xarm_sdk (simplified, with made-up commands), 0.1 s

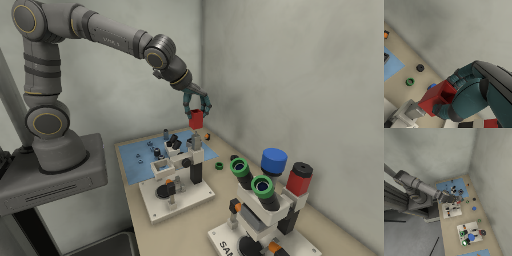R 472 -183 1070, 0 1 -100, 100 0 0, 28, tips 12 19 104, 18 60 105, 3 60 105. Base. Camera 219 -658 1284, 40 80 -44, 89 -45 -1
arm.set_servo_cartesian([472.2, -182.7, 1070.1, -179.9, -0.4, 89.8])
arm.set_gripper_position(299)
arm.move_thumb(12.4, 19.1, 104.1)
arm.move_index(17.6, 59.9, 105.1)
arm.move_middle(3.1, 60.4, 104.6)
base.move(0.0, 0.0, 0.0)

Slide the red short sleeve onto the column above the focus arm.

arm.set_servo_cartesian([471.8, -186.8, 1059.9, -180.0, -0.2, 89.8])
arm.set_gripper_position(142)
arm.move_thumb(13.7, 37.5, 98.9)
arm.move_index(17.6, 46.8, 101.8)
arm.move_middle(3.3, 53.4, 102.6)
base.move(0.1, 0.0, 0.0)
